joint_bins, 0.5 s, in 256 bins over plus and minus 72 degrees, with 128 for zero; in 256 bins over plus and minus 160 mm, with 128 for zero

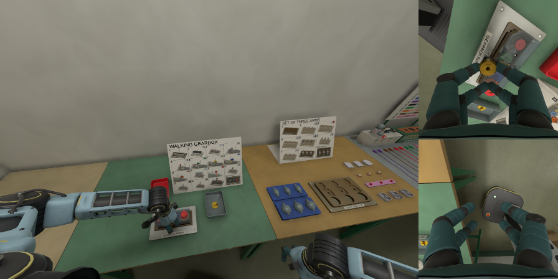R joints 52 75 -101 133 -132 65 49, 262 -255 128, -1 0 -100, -95 -32 1, 41, tips 19 -29 131, 19 28 131, -19 28 131, -19 -29 131. L joints 39 62 -83 117 -131 65 108, 331 227 93, 4 -3 -100, 69 73 0, 22, tips 19 19 130, 19 -20 131, -19 -5 127, -19 6 127. Torso joints 832. Base. Camera 136 16 781, 74 15 -66, 20 -98 0

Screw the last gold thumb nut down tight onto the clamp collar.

128 128 128 128 128 128 128 95 128 128 128 128 128 128 128 128 128 128 128 128 141 129 112 131 134 125 26 16 128 123 125 128 135 123 128 134 123 128 122 123 128 128 128 128
